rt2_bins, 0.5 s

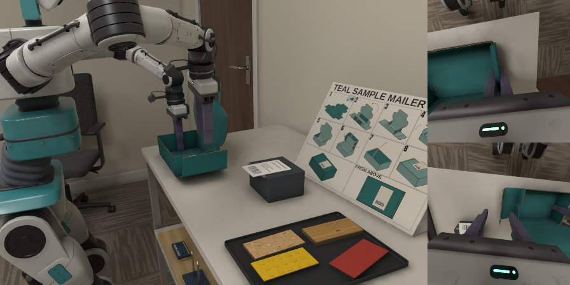R 460 -243 166, 4 14 -99, 8 99 14, 62. L 476 95 20, 1 0 -100, 2 100 0, 9. Base. Camera 146 -1130 462, 34 88 -33, 93 -37 -5

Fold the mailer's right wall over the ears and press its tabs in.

0 132 94 82 106 136 139 131 128 128 128 128 128 128 241 128 128 128
